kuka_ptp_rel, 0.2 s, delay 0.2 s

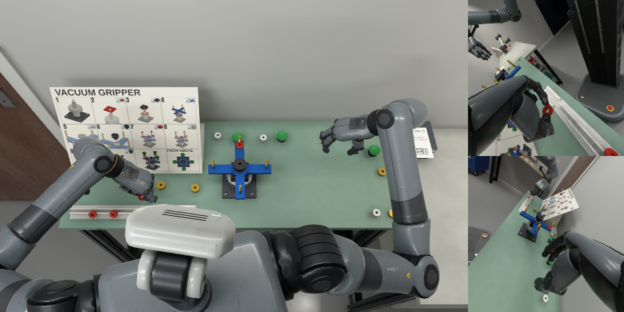R joints -21 52 40 120 97 -98 -52, 359 -453 213, 0 -1 -100, 50 87 0, 46, tips 17 15 123, 26 78 125, 6 78 125, -13 40 66. L joints 29 54 -42 118 93 -80 -63, 410 107 95, -1 0 -100, 47 88 0, 6, tips 17 -29 108, 25 -60 109, 6 -44 65, -13 -42 59. Torso joints 748. Camera -39 -46 1141, 43 -12 -89, -25 -97 0

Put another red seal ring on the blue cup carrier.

R: GRIP(46.1)
L: PTP_REL {A1 4.02, A2 -6.24, A3 -3.28, A4 0.50, A5 -6.46, A6 2.05, A7 12.96}
L: GRIP(0.0)
L: SET_index({index_x -0.5, index_y 1.4, index_z -0.7})
L: SET_middle({middle_x 0.0, middle_y -1.2, middle_z -1.1})
